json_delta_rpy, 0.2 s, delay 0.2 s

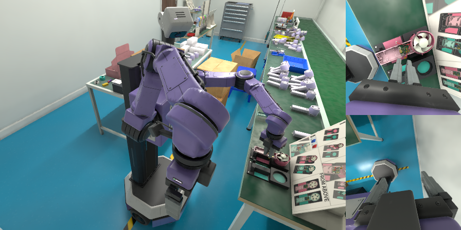R 368 -441 343, 0 0 -100, 0 -100 0, 94. L 578 86 75, 16 11 -98, 89 -45 10, 14. Base. Camera 433 -645 720, -37 70 -61, 87 50 5

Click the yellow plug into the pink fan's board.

{"left": {"position": {"x": 1.8, "y": -1.2, "z": -7.2}, "rotation": {"roll": -0.8, "pitch": 1.4, "yaw": 3.5}, "grip": 0.12}}
